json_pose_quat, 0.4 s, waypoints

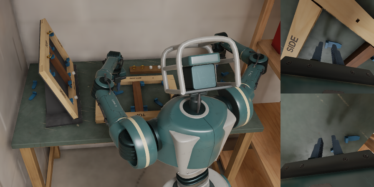R 501 -530 55, 0 1 -100, 23 -97 -1, 26. L 607 45 34, 0 0 -100, -3 -100 0, 26. Base. Camera -547 548 1149, 64 -37 -67, -47 -88 4
{"right": {"position": [0.501, -0.530, 0.055], "rotation": [0.003, -0.994, -0.113, 0.000], "gripper": 0.026}, "left": {"position": [0.607, 0.045, 0.034], "rotation": [0.001, -1.000, 0.014, -0.001], "gripper": 0.026}, "base": [0.000, 0.000, 0.000]}

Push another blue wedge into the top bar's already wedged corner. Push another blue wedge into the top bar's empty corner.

{"right": {"position": [0.486, -0.596, 0.037], "rotation": [0.000, -0.999, -0.037, -0.002]}, "left": {"position": [0.606, 0.044, 0.035], "rotation": [0.002, -1.000, 0.016, 0.002]}}
